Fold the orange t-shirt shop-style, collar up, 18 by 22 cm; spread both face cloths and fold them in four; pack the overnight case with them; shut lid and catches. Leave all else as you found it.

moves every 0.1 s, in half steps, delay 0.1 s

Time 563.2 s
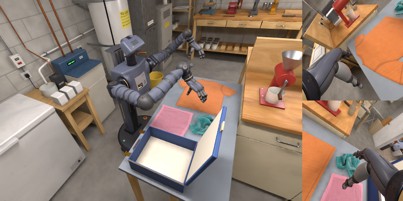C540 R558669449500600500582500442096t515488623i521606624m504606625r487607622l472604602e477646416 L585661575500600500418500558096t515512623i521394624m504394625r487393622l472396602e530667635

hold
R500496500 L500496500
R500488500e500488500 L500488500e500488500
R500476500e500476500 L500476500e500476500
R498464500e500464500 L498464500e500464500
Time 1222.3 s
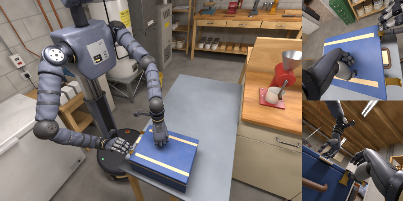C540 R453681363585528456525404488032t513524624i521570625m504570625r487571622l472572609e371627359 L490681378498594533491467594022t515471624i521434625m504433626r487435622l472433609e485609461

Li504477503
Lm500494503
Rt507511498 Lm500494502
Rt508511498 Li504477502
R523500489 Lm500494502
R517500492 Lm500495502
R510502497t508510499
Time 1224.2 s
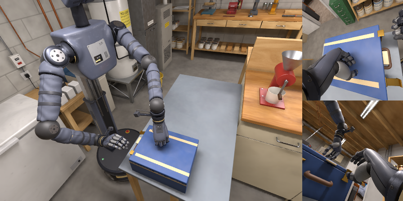C540 R447683373585527456524404488041t515519624i521575625m504575625r487575622l472577609e370630362 L490681377498595533492467594020t515471624i521436625m504435625r487435622l472433609e485609461

R501508526502500502500t500495500i500505500m500505500r500505500l500505500
R503508526502500504500
R507510527t500496500i500505500m500504500r500505500l500504500
R511510529502500504500t500496500m500503500 Li503474503
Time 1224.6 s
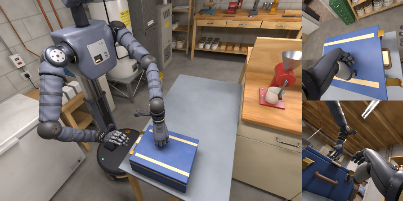C540 R446684378585529456526404487050t515515624i521579625m504580625r487580622l472582609e370631364 L490681377498595533492467594020t515471624i521437625m504435625r487435622l472433609e485609461

R515512528t500495500i500504500m500504500r500504500l501503500
R517512528l500503500
R518512530502500504500t500496500i500504500m500504500r500504500l500504500 Lm500496502
R518512530m500503500l500503500 Li503473502
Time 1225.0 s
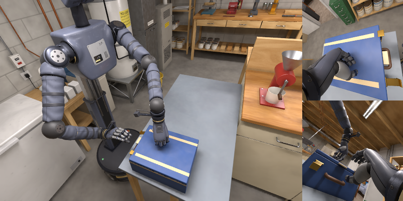C540 R449686386585530456527405486059t515510624i521584625m504584625r487584622l472586609e372635367 L490681377498595532492467594020t515471624i521437625m504435626r487435622l472433609e485609461

R518512530t500496500i500504500m500504500r500504500l501501500
R517512528500498502500m500503500l500502499
R517512528502498504500t500496500i500504500m500504500r500504500l500503499 Li503472502
R519512526502500504500t500497500l500504499
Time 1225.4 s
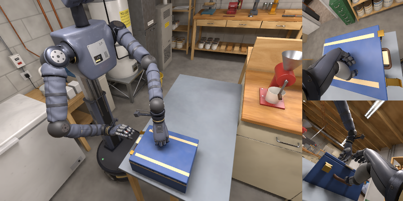C540 R452688393584532457529405486067t515506624i521588625m504588625r487588622l473589609e375638371 L490681377498595532492467594020t515471624i521437625m504435626r487435622l472433609e485609461

R521512524t500497500r500503500 Lm500496501
R521514522i500502500m500502500l500501499 Li503471502
R520514518
R522514518t500498500i500502500m500502500r500501500l499503499
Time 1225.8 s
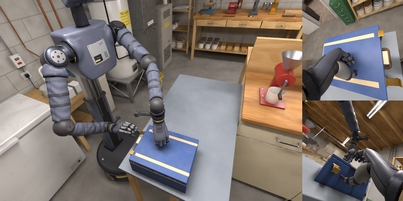C540 R456690399584534457530406485073t515503624i521591626m504591625r487592622l473592608e378642375 L490681377498595532492467594020t515471624i521437625m504435625r487435622l472433609e485609461

R522514518
R522514516r500502500 Li503470501m500497501
R522512514m500501500l500502499
R523510509
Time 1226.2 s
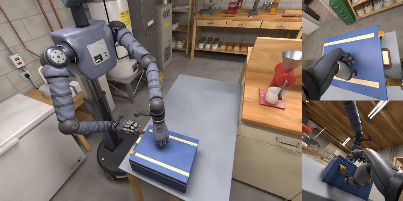C540 R460693404584534457530406485077t515501624i521593626m504593625r487593622l472594607e382645381 L490681377498595533492467594021t515471624i521436625m504434625r487435622l472433609e485609461

R522508501 Lm500498502
R521508494 Li503470502
R523506489
R525504487 Li503471502
